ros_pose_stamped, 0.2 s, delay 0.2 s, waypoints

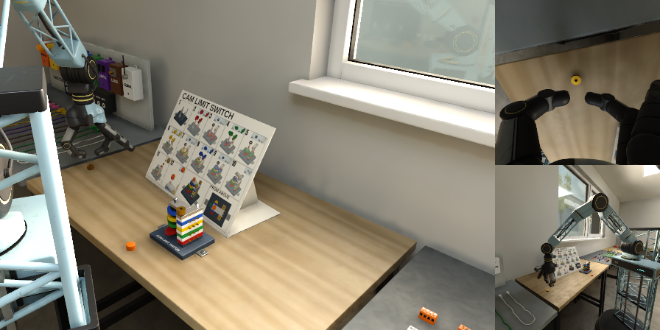R 744 -216 56, -1 0 -100, 17 -99 0, 24, tips 0 -25 158, 30 125 157, 0 23 161, -30 123 158. Camera -610 -166 636, 83 -37 -43, -39 -92 3
pose: {position: {x: 0.7437, y: -0.2164, z: 0.0555}, orientation: {x: 0.996, y: 0.085, z: -0.003, w: 0.000}}
gripper: {position: 0.0241}
thumb: {thumb_x: 0.0000, thumb_y: -0.0249, thumb_z: 0.1577}
index: {index_x: 0.0303, index_y: 0.1247, index_z: 0.1571}
middle: {middle_x: 0.0000, middle_y: 0.0225, middle_z: 0.1607}
ring: {ring_x: -0.0303, ring_y: 0.1234, ring_z: 0.1582}

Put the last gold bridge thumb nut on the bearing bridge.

pose: {position: {x: 0.7554, y: -0.2138, z: 0.0533}, orientation: {x: 0.993, y: 0.120, z: 0.002, w: -0.002}}
gripper: {position: 0.0247}
index: {index_x: 0.0303, index_y: 0.1239, index_z: 0.1576}
middle: {middle_x: 0.0000, middle_y: 0.0226, middle_z: 0.1606}
ring: {ring_x: -0.0303, ring_y: 0.1245, ring_z: 0.1574}
